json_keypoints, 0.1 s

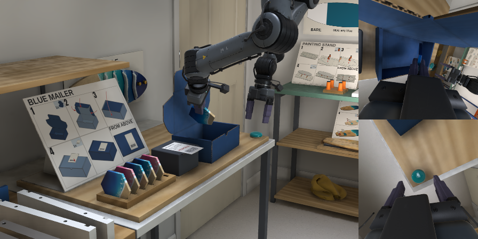R 115 -234 94, 12 17 -98, 82 -58 0, 78. L 289 38 187, 10 -64 -76, -21 -76 61, 7. Base. Camera -61 1681 589, 24 -94 -25, -97 -25 -1
{"right": {"points": [101.3, -254.3, 211.7, 75.5, -205.4, 94.5, 155.5, -261.8, 94.2]}, "left": {"points": [277.7, 114.6, 278.0, 286.6, 27.5, 194.9, 292.1, 48.0, 178.3]}, "base": [0.0, 0.0, 0.000]}

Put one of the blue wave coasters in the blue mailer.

{"right": {"points": [101.4, -254.5, 211.7, 75.6, -205.6, 94.5, 155.6, -262.0, 94.2]}, "left": {"points": [276.9, 112.0, 273.6, 286.5, 27.6, 188.4, 290.7, 42.8, 176.1]}}
